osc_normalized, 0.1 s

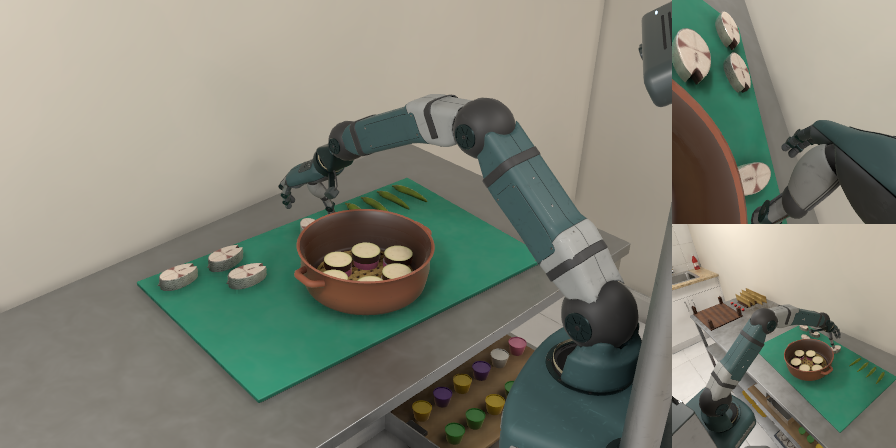R 731 -233 87, 2 -33 -94, 100 9 -1, 83, tips 15 -2 124, 21 96 125, 4 96 125. Base. Camera -178 1218 1080, 43 -74 -52, -86 -50 0

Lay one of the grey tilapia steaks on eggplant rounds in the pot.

[0.000, 0.000, -0.044, 0.000, 0.000, 0.000, -0.73, 0.000, 0.000, 0.000, 0.000, 0.000, 0.000, 0.000, 0.000, 0.000, 0.000, 0.000, 0.000]
